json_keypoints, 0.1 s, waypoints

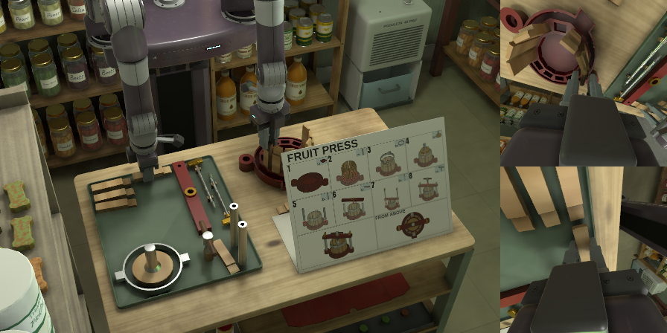R 345 -182 911, -20 0 -98, -98 -2 20, 24. L 424 137 1001, -1 -1 -100, 23 -97 1, 20. Base. Camera 1648 -334 2173, -68 23 -69, 32 95 1
{"right": {"points": [369.5, -181.6, 1028.2, 366.4, -181.4, 906.3, 323.5, -182.2, 915.2]}, "left": {"points": [424.6, 138.2, 1120.5, 428.3, 117.7, 1000.7, 419.2, 156.8, 1000.4]}, "base": [0.0, 0.0, 0.000]}

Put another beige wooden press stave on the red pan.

{"right": {"points": [385.7, -160.9, 1066.3, 379.4, -132.7, 949.4, 359.6, -133.4, 952.0]}, "left": {"points": [424.1, 141.0, 1153.6, 427.9, 103.3, 1037.6, 421.0, 146.5, 1031.8]}, "base": [-0.4, 0.2, 0.000]}
